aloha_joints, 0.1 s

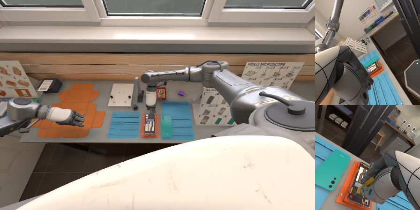R joints 53 33 -75 84 102 -81 -102, 488 -111 114, -5 0 -100, -91 41 5, 4, tips 17 42 133, 25 61 135, 7 62 134, -11 36 73. L joints 42 73 -79 87 -35 63 60, 452 302 240, -9 -29 -95, 30 91 -30, 0, tips 23 -48 87, 19 -50 134, 6 -47 80, -11 -44 71. Torso joints 916. Base. Head -18 60. Camera 120 -18 835, 47 -16 -87, -31 -95 0
[0.729, 1.276, -1.371, 1.522, -0.609, 1.105, 1.046, 0.00, 0.023, -0.048, 0.087, 0.019, -0.050, 0.134, 0.006, -0.047, 0.080, -0.011, -0.044, 0.071, 0.917, 0.579, -1.304, 1.473, 1.783, -1.407, -1.784, 0.04, 0.017, 0.042, 0.133, 0.025, 0.061, 0.135, 0.007, 0.062, 0.134, -0.011, 0.036, 0.073, 0.916, 0.000, 0.000, 0.000, -0.315, 1.046]

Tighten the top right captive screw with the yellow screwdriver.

[0.729, 1.276, -1.371, 1.522, -0.609, 1.106, 1.047, 0.00, 0.023, -0.048, 0.087, 0.018, -0.051, 0.134, 0.006, -0.047, 0.080, -0.011, -0.044, 0.071, 0.800, 0.704, -1.222, 1.625, 1.721, -1.123, -1.396, 0.00, 0.021, 0.061, 0.125, 0.024, 0.052, 0.131, 0.006, 0.053, 0.130, -0.011, 0.036, 0.073, 0.916, 0.000, 0.000, 0.000, -0.313, 1.046]
